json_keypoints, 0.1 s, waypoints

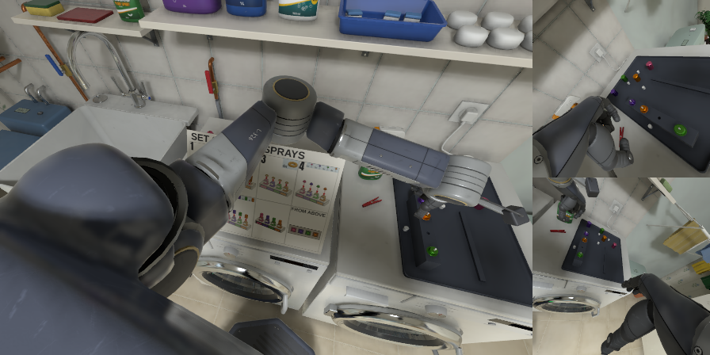R 344 -343 255, 0 0 -100, 100 0 0, 96, tips 15 -12 123, 21 106 124, 4 106 125, -13 107 122, -28 104 102. L 571 -66 174, 0 0 -100, -100 1 0, 19, tips 17 -23 107, 17 -71 107, 7 -44 74, -10 -40 66, -21 -39 60. Base. Head 39 52. Camera 92 46 677, 48 39 -79, 63 -78 0
{"right": {"points": [344.2, -342.9, 374.8, 285.9, -342.8, 255.0, 401.9, -342.9, 254.7], "thumb": [15.0, -12.1, 123.1], "index": [21.1, 105.7, 124.2], "middle": [4.0, 106.3, 125.3], "ring": [-12.5, 106.7, 121.6], "little": [-28.1, 104.4, 102.2]}, "left": {"points": [571.7, -66.1, 294.5, 551.7, -65.7, 174.5, 590.9, -66.1, 174.4], "thumb": [17.1, -23.0, 106.5], "index": [17.2, -70.8, 107.3], "middle": [6.6, -43.7, 73.9], "ring": [-10.2, -39.8, 66.1], "little": [-21.2, -38.8, 59.6]}, "base": [0.0, 0.0, 0.000], "head": [0.681, 0.906]}

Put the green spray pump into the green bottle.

{"right": {"points": [344.2, -342.2, 374.9, 286.1, -342.1, 255.0, 402.1, -342.2, 254.9], "thumb": [14.9, -12.0, 123.1]}, "left": {"points": [553.0, -141.1, 244.7, 533.3, -141.0, 124.7, 573.2, -141.8, 124.8], "thumb": [17.0, -23.1, 106.5], "index": [17.1, -71.3, 108.2], "middle": [6.6, -43.7, 74.0], "ring": [-10.3, -39.7, 66.1], "little": [-21.5, -38.8, 59.7]}, "base": [0.0, -0.1, 0.000], "head": [0.677, 0.906]}
